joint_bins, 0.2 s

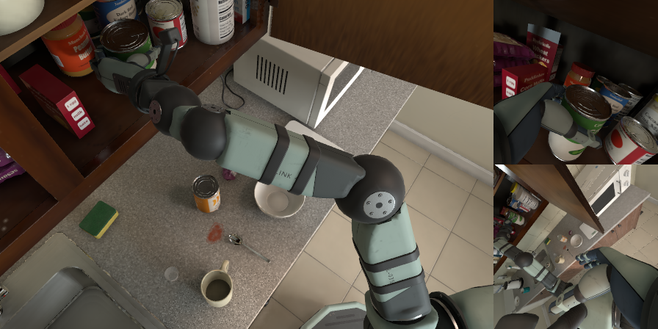R joints 163 37 66 66 -62 -98 153, 262 -94 720, -41 88 -23, 66 11 -75, 81, tips 13 -10 103, 18 89 104, 3 90 105, -11 90 102. L joints 143 10 -85 63 -49 3 112, 550 616 585, 94 -8 -33, -8 -100 2, 75, tips 12 8 104, 19 -79 106, 4 -80 105, -10 -80 102. Torso joints 845. Camera 63 488 1020, 49 -8 -87, -13 -99 2

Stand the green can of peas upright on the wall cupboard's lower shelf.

128 128 128 128 128 128 128 255 128 128 128 128 128 128 128 128 128 128 128 128 130 126 126 132 126 129 126 238 128 130 127 128 126 128 128 126 128 128 126 128 128
